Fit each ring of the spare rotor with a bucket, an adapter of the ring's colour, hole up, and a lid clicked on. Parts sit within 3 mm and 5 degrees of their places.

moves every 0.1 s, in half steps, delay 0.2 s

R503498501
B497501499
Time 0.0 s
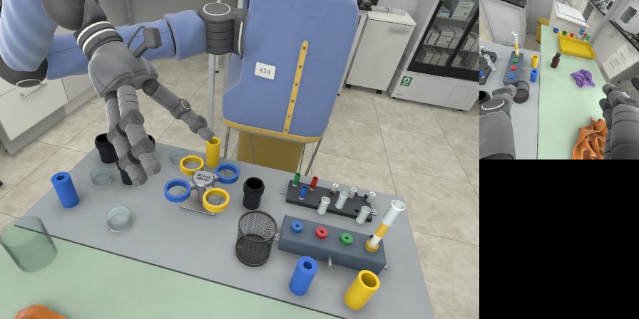C540 R483571342565561454464472411152t500408677i515590678m485590678e368586438

B489504496
B478508492
B466512488
B457515485
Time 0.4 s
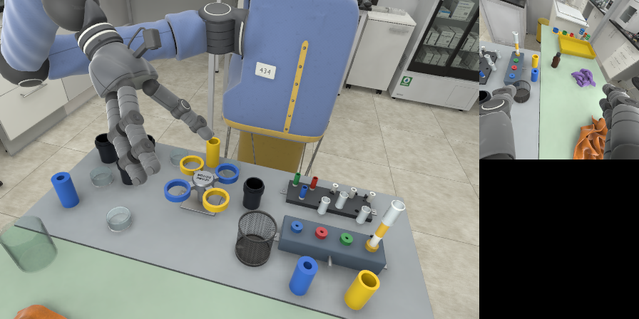C540 R483571343565561454463473411152t500408677i515590678m485590678e368586441

R506494506 B450518482
B443521479
B439523478
B437523477
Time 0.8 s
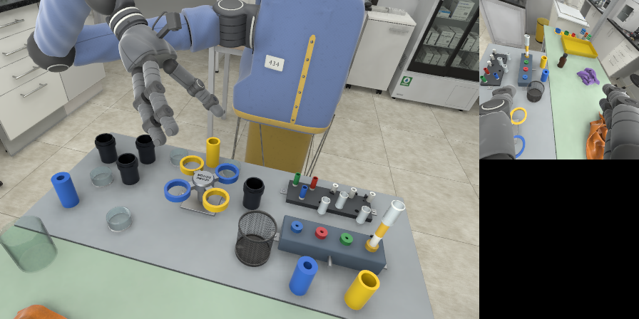C540 R487570366562561451459472413152t500408677i515590678m485590678e375585464

B437523477
B440522478
B445520480
B452518482
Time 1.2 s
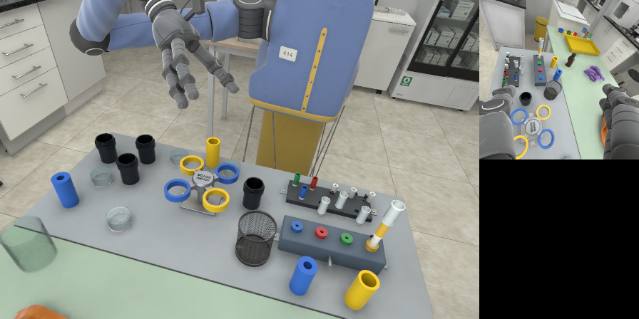C540 R493570394559561447453472416152t500408677i515590678m485590678e388586499

B460515485
B471511489
B482506494
hold
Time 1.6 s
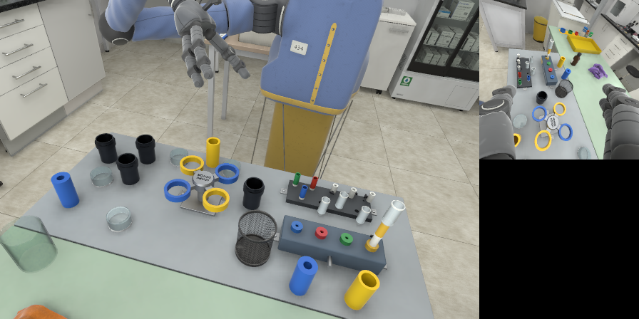C540 R499570414556561444449472419152t500408677i515590678m485590678e400586526

hold
hold
hold
hold
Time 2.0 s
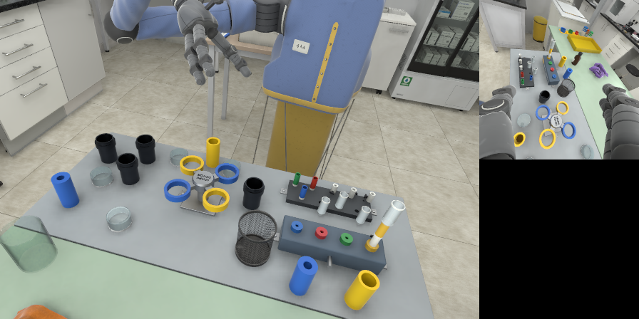C540 R499571416556561444448472419152t500408677i515590678m485590678e403586532

hold
hold
hold
R497504503499494504500t500505500i500495500m500495500e495498516
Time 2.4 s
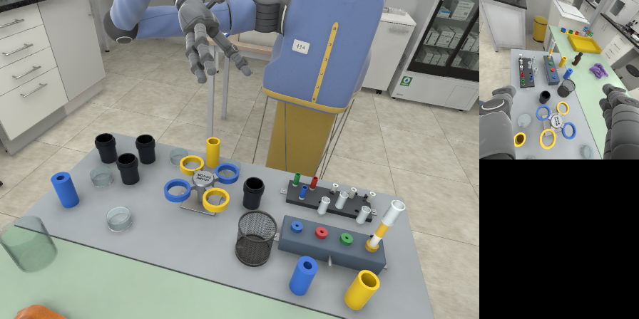C540 R500570417556561444448472419152t500408677i515590678m485590678e403586532

R491510505496486508500t500512500i500488500m500488500e490488528
R481518508495480512500t500511500i500489500m500489500e487482540
R472526511494474514500t500510499i500490499m500490499e485470545
R464532511493470517500t500507499i500490499m500490499e484464551
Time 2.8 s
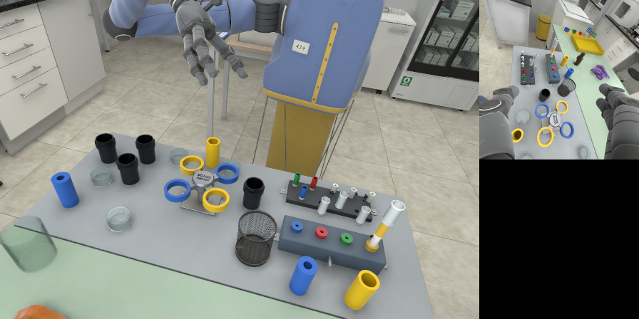C540 R498572417557562446455469416142t500417677i515581679m485581679e402584534

R460538512491468518500t500506500i500489500m500489500e485464553
R459538515491468518500t500506500i500488500m500488500
R459538515490468516500t500507500i500488500m500488500e488468543
R460538512488468516500t500508500i500488500m500488500e490472536
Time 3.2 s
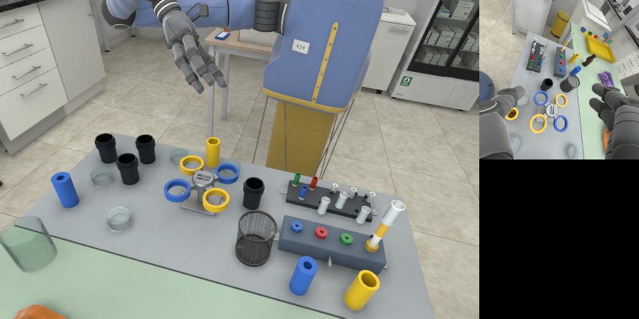C540 R489580420560566455479459411120t500426677i515568678m485568678e399577543

R462534514488468514500t500508500i500488500m500488500e493484525
R466534513488466514500t500508500i500495500m500495500e495480518
R466534511486466515500t500509500i500495500m500495500e497476518
R466532513486468515500t500509500i500497500m500497500e498478515
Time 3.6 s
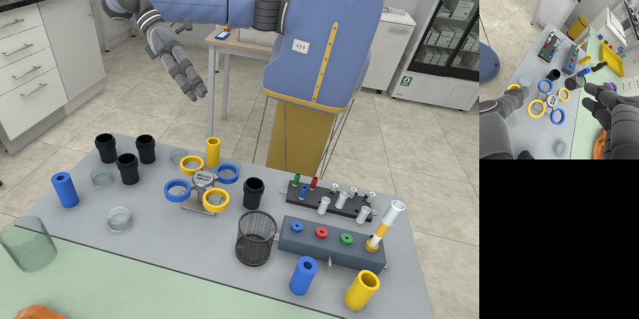C540 R480589423563569464505451413096t500436677i515554678m485554678e397572549

R467530515485468513500t500509500i500497500m500497500e500476515
R468526512485468513500t500505500i500493500m500493500e500476508
R472526511485468511500t500502500i500499500m500499500e502474506
R474526510485468511500t500507500i500495500m500495500e503470503
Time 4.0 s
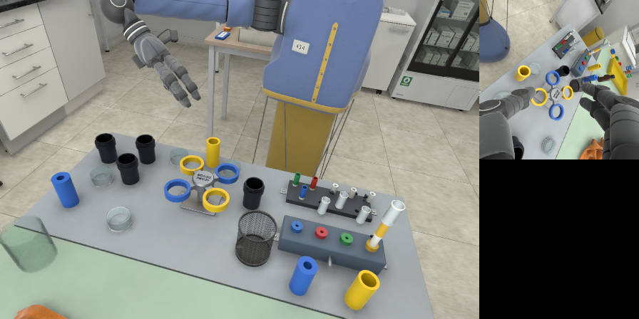C540 R473596425564571471527444422083t500445677i515551678m485551678e397566553

R474524510485468511500t500502500i500502500m500502500e503472501
R476522512485468511500e504470499
R476522510483468512500e505470496
R476520510483468512500e503474497
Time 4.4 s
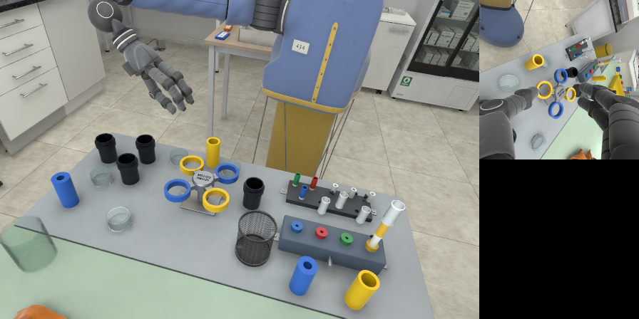C540 R466602427564573478551438441074t500451677i515547678m485547678e397561554

R478520511482468510500e505472496
R480518510482466510500e506472492
R482516510482466510500e506464494
R482516510484468509500e508462491
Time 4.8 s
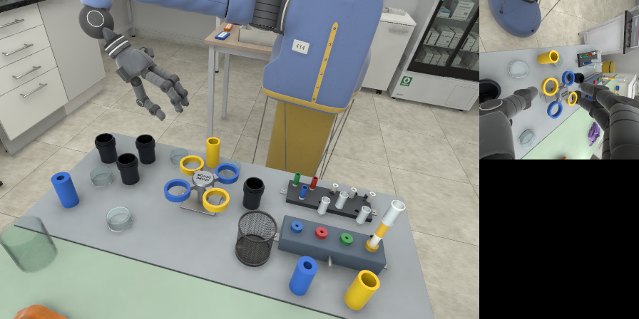C540 R461607429564575483565436460077t500450677i515549678m485549678e398554554

R481514508482468510500e506472492
R484514509482468510500e507476489
R486514509482468510500e510466491
R485512507482468510500e509468489
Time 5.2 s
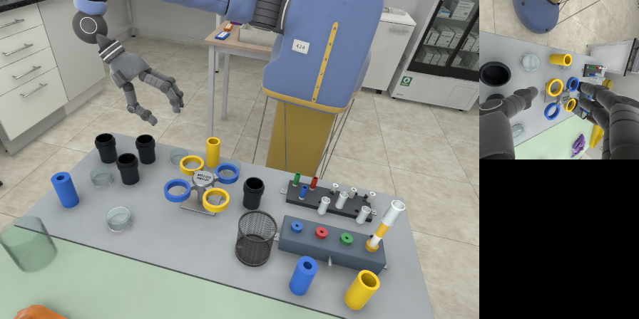C540 R456611431562577489577437490077t500450677i515549678m485549678e399547553

R487510506482468510500e507474489
R488510508482468510500e505484490
R488510510484468509500
R490508507484468509500
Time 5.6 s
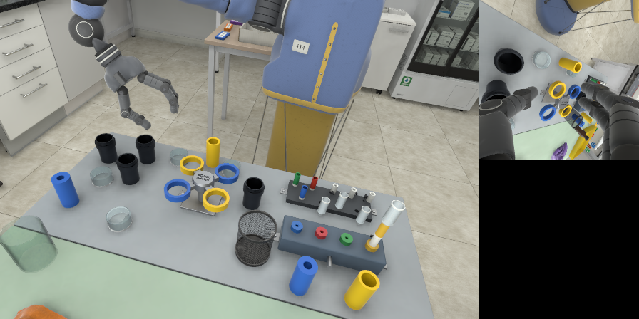C540 R453614432560580492580441514077t500450677i515549678m485549678e401541552

R492508507481468508500
R492508507481468508500
R492508507482468510500
R494506506482468510500
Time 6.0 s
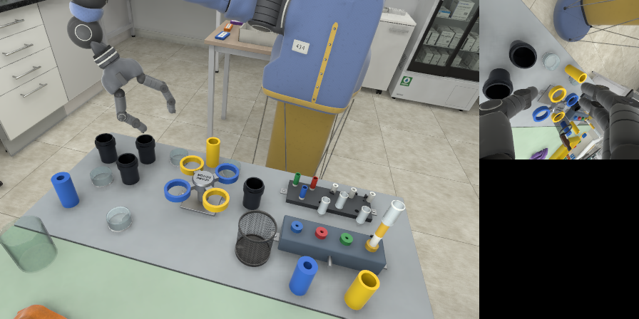C540 R450617434557582495577450540077t500450677i515549678m485549678e402539550

R494506506482466510500
R494506506484466509500e507482489
R495504506484468509500e508480491
R495504506484468509500
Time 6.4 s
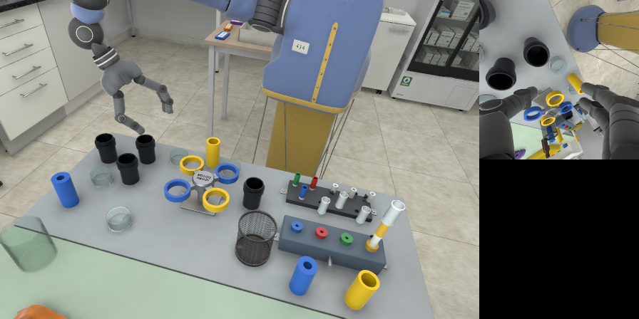C540 R447620435552586498565463566077t500450677i515549678m485549678e403536549

R495504506483468512500
R495504506485468511500
R497502505485468511500
R497502505485468511500
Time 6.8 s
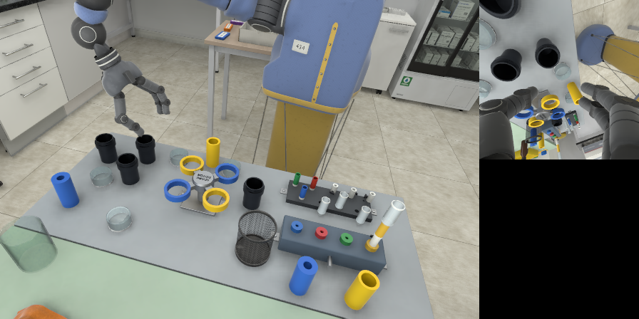C540 R445621436546589498549476584077t500450677i515549678m485549678e404532548

R498502507485466511500
R498502507485466511500e504486501
R499502504487470510500
R501500502492482507500
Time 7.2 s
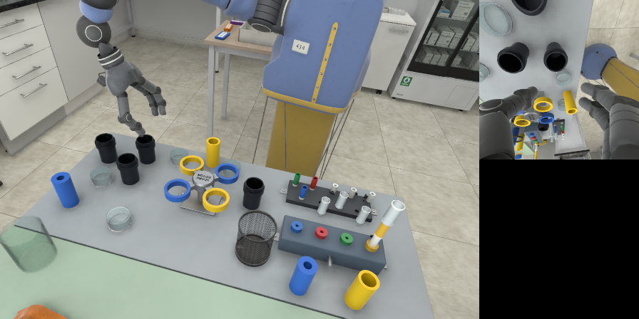C540 R444623437539592499528490596077t500450677i515549678m485549678e405530549

hold
hold
R503496501500500500500
hold
R503498503497492503500
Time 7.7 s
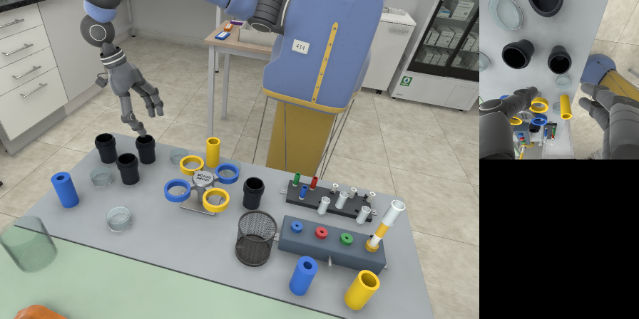C540 R443623437536593498517496598077t500450677i515549678m485549678e406528549

R501500504492480507500
R501500504487470510500
R499500504485466513500
R499502504486466515500e505486503
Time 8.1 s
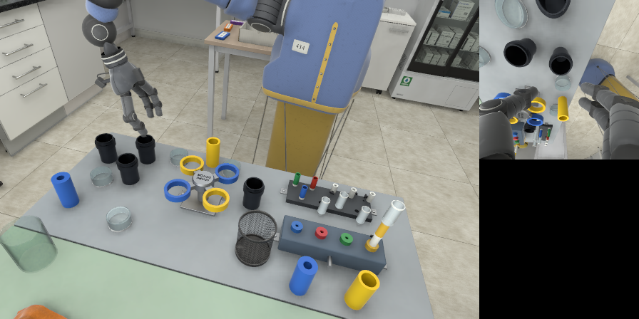C540 R443624438534594498510499599077t500450677i515549678m485549678e406527549

R502502506488466514500
R501502504488468514500
R499502504488468514500
R500504506488466514500
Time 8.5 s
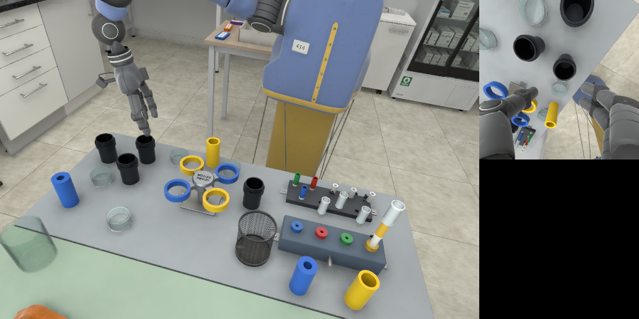C540 R442625438526596496484509598077t500450677i515549678m485549678e407524550

R501502504488466514500
R503502503490468516500
R501502504491468518500e503488503
R503502503491468518500
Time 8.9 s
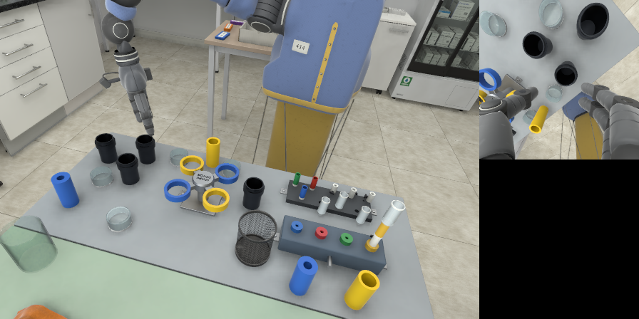C540 R441626439516598491457515589077t500450677i515549678m485549678e407523552

R501502504490468516500
R501504504491468518500
R499504504491468518500
R503504503491468519500e502494508
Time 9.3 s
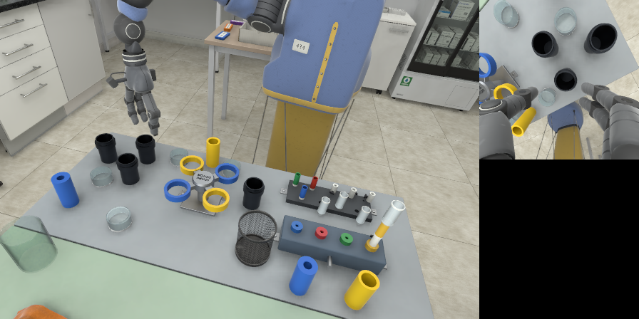C540 R441627439508599488438514577077t500450677i515549678m485549678e407521553

R503504503491470519500
R503504503491470519500e490522507
R501506504493470519500e483536507
R497510503495476516500
